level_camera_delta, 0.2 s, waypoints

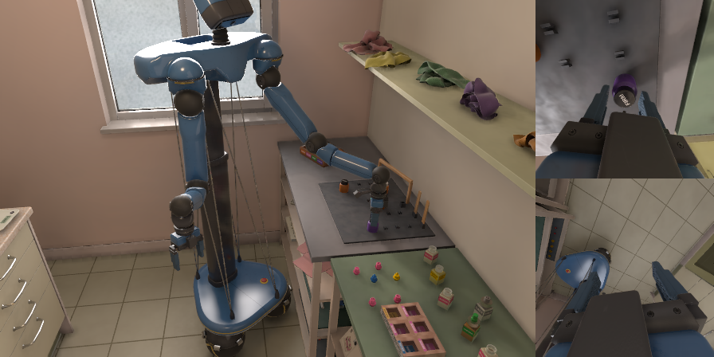R -306 955 1078, 0 100 -7, -70 -5 -71, 94. L 447 1022 1395, -1 100 0, -22 0 -98, 54. Base. Camera 1947, -1 50 87, 100 2 0

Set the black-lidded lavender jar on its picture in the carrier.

R500500500 L500499500500500500500 B500500500
